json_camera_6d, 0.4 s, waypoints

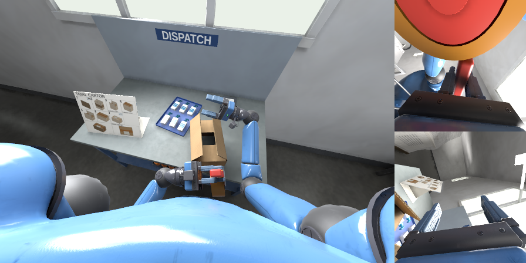R 44 -125 628, -96 -27 -4, 17 -50 -85, 94. L 76 140 436, 91 -18 -37, -5 -94 35, 26. Base. Camera 847, 0 -53 -85
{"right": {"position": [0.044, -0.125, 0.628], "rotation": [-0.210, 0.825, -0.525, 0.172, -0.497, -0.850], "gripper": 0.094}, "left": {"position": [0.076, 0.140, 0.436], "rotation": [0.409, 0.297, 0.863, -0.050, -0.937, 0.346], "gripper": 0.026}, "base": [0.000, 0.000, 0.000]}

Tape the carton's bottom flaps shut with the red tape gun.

{"right": {"position": [0.044, -0.114, 0.646], "rotation": [-0.210, 0.825, -0.524, 0.172, -0.497, -0.851], "gripper": 0.094}, "left": {"position": [0.078, 0.150, 0.453], "rotation": [0.262, 0.321, 0.910, -0.056, -0.936, 0.346], "gripper": 0.000}, "base": [0.000, 0.000, 0.000]}
